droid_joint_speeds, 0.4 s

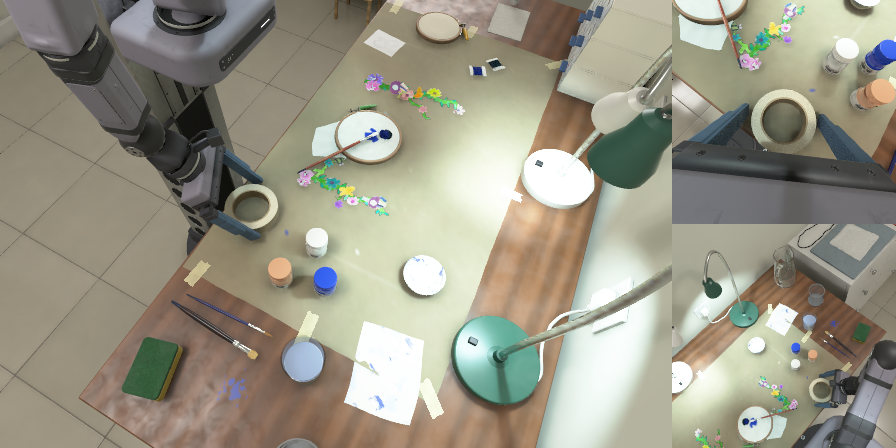R joints 73 52 135 88 32 -14, 263 -170 21, 47 27 -84, 50 -86 1, 128. Torso joints 826. Camera 605 -494 773, -20 43 -88, 88 47 3

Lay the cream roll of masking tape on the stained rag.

[0.01, 0.00, -0.01, -0.02, 0.00, 0.01, 0.40, 0.000]
